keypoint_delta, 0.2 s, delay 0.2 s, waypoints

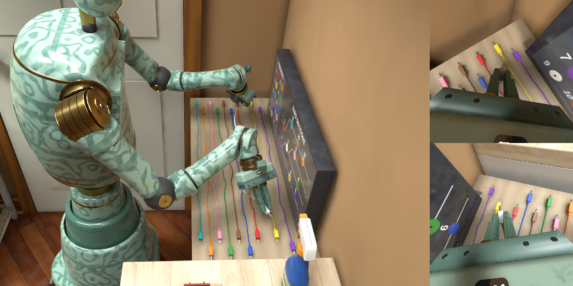R 189 943 800, 34 75 -57, -85 -3 -53, 11. L 162 963 1356, 29 84 46, 76 10 -65, 11. Base. Camera 1026, 3 66 75, 100 -4 0

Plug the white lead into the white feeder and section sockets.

R489491520508502515531503521 L490489511509506465532510459 B500500500
